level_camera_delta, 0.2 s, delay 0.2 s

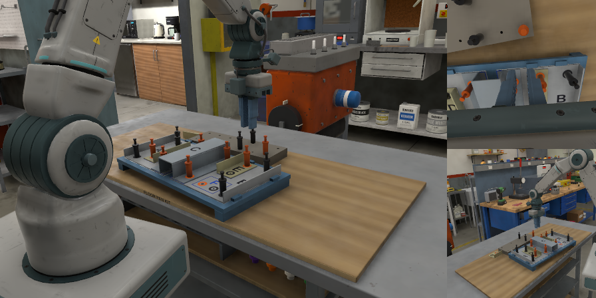R 49 258 873, 0 100 0, 69 0 -72, 15. Camera 1254, -2 35 94, 100 5 0

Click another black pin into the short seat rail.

R516519610500500500507
